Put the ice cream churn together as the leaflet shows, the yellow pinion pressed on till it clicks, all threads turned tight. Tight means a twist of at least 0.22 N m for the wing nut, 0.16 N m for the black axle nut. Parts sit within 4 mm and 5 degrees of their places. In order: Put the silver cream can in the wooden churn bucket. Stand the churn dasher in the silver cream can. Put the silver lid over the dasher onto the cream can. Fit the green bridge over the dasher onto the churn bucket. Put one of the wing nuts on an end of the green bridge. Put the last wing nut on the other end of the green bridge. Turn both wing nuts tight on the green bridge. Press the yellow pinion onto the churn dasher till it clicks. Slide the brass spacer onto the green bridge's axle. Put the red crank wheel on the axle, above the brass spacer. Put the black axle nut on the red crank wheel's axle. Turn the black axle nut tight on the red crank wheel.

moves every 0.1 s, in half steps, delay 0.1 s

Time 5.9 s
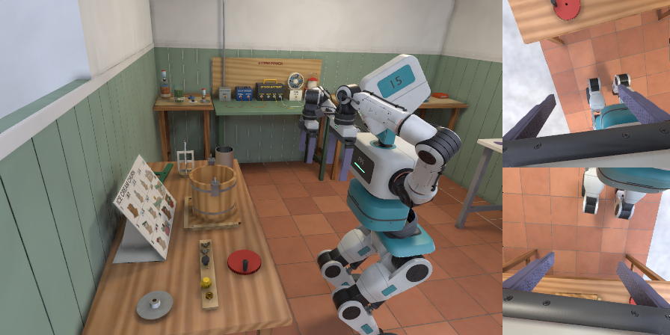C525 R562636574500600500511500401128e584582645 L576617497500600500489500599128e624571444

hold
R500496500 L500496500
R500484500e500484500 L500484500e500484500
R500470500e500468500 L500470500e500468500
R500458500e500460500 L500458500e500460500
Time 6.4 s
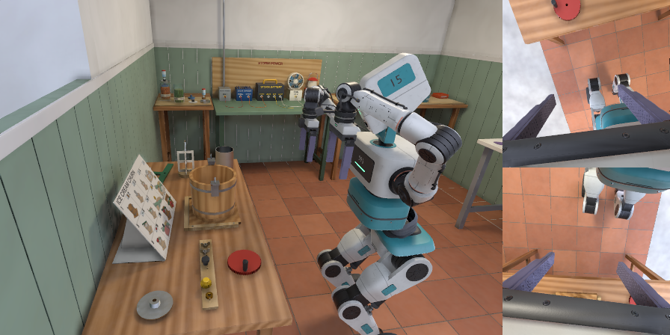C525 R562633574500600500511500401128e584581645 L576614497500600500489500599128e624570444

R500450500e501458499 L500450500e500458503
R500452500e501458499 L500452500e500458503
R500460500e500460500 L500460500e500460500
R500460500e500460500 L500460500e500460500
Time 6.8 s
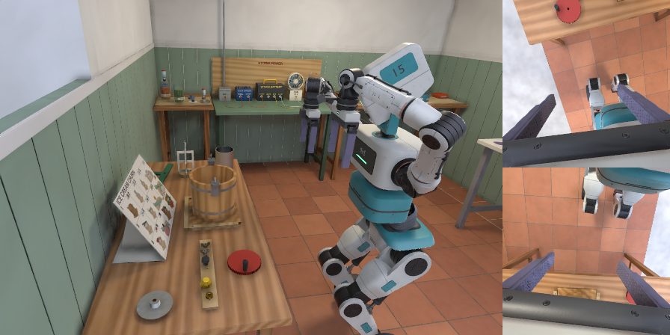C525 R562622574500600500511500401128e584570644 L576603497500600500489500599128e624559445

R500462500e500460500 L500462500e500460500
R500462500e500460500 L500462500e500460500
R500462500e500460500 L500462500e500460500
R500460500e500460500 L500460500e500460500
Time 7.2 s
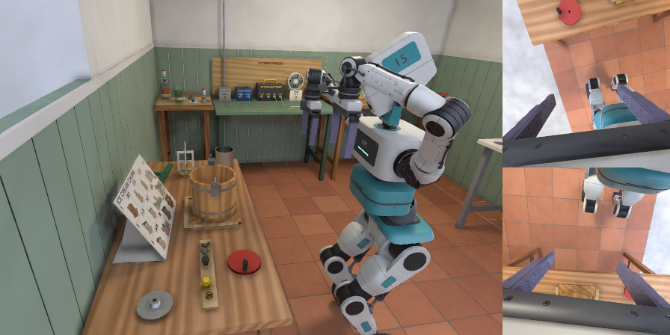C525 R562614574500600500511500401128e584563644 L576595497500600500489500599128e624552445

R500464500e499462501 L500464500e499462499
R500472500e497464503 L500472500e499464496
Re499478501 Le500478497
L500498500
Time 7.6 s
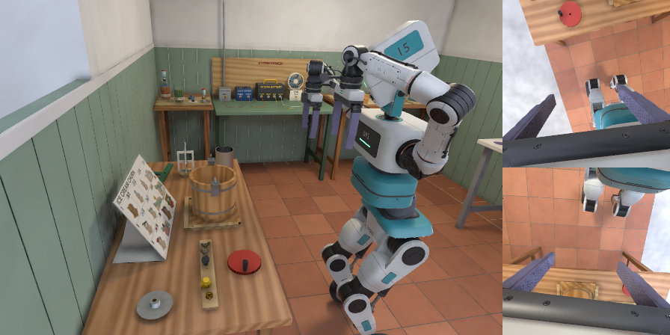C525 R562607574500600500511500401128e584553645 L576589497500600500489500599128e624542444

hold
hold
hold
R500498500
B502500495
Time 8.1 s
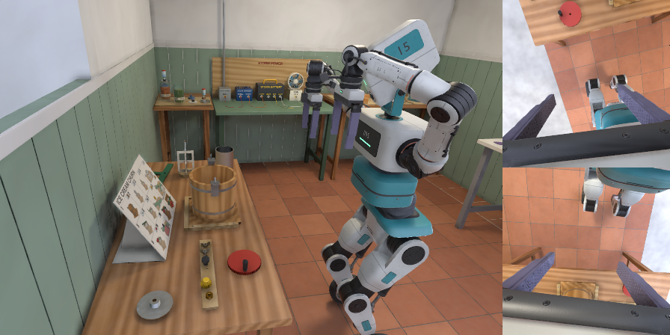C525 R562608574500600500511500401128e584554645 L576589497500600500489500599128e624543444

B507500486
B513500474
B518499463
B523499453
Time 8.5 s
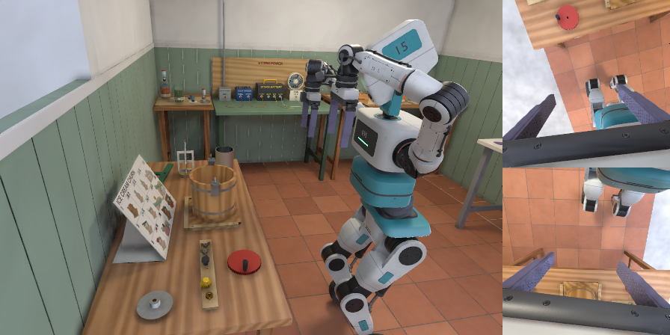C525 R561607577500600500507500400128e585554647 L571588500500600500494500600128e617543445

R500500503 L499500504 B527499444
B531498436
B534498430
R500500503 L499500501 B535498426
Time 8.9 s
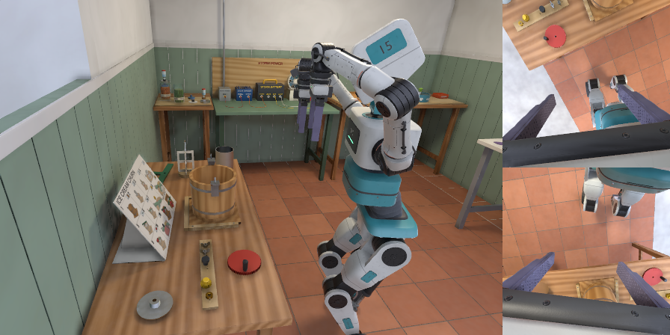C525 R554607595500600500487500401128e593554660 L549589517500600500513500599128e579543456

B536497424
B537497424
B536497425
B534498429
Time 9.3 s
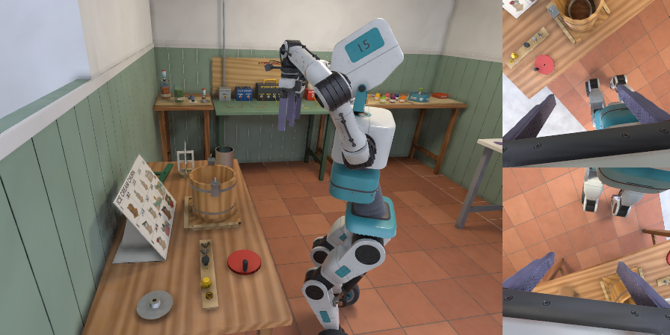C525 R551607617500600500464500407128e604554671 L528589543500600500536500593128e542543476

B532498434
B528498440
B524499449
B520499458
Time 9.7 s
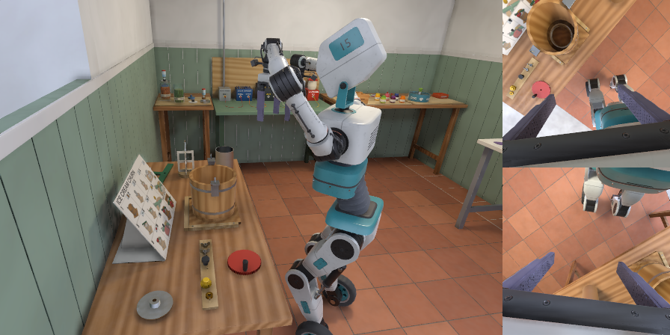C525 R552607634500600500448500414128e612554677 L516589565500600500552500586128e522543493

R500500497 B515500469
R499500499 L500500497 B510500480
hold
R500498497 B503500504
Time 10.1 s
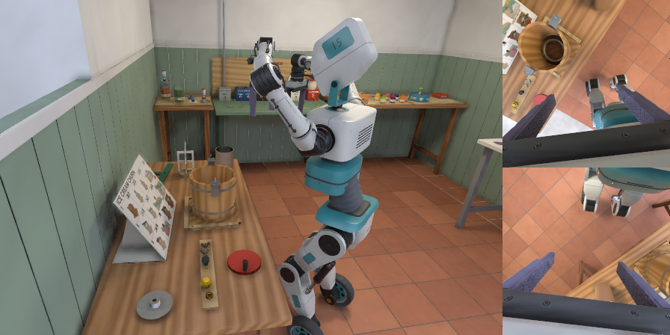C525 R553607643500600500440500420128e618554680 L511589578500600500560500580128e510543506

B507500516
B514500528
R496502501 L497500500 B520501539
B525501549
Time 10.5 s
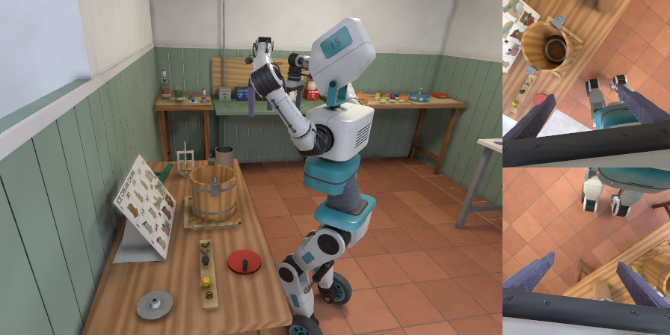C525 R548607642499600500443500418128e610554682 L509588576500600500557500582128e510543504

B529501558
R499500499 L499500499 B533502565
B535503571
B537503574
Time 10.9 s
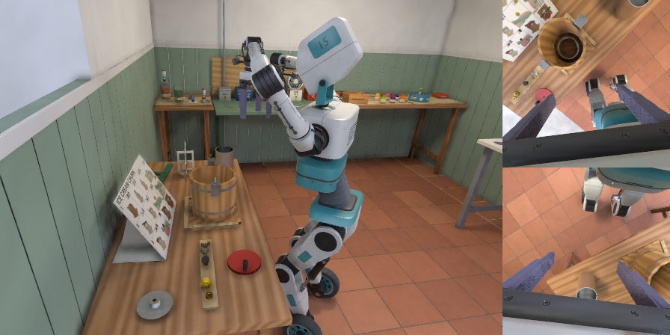C525 R521607637500600500461500408128e569554689 L496588564500600500539500592128e512543492

B537502576
R500500500 L500500500 B537502576
B536503573
B535503569
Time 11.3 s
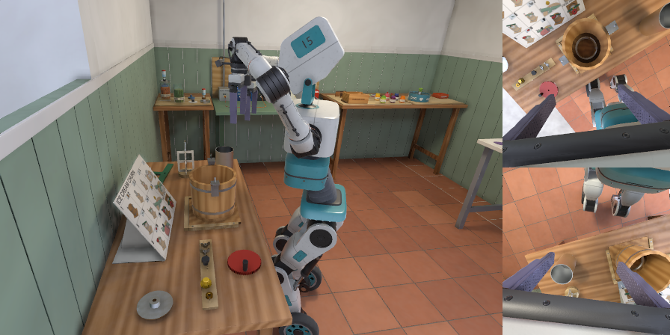C525 R492607624500600500484500401128e527554686 L484588547500600500517500599128e517543481

B532502563
B527501556
B522501547
B518501536
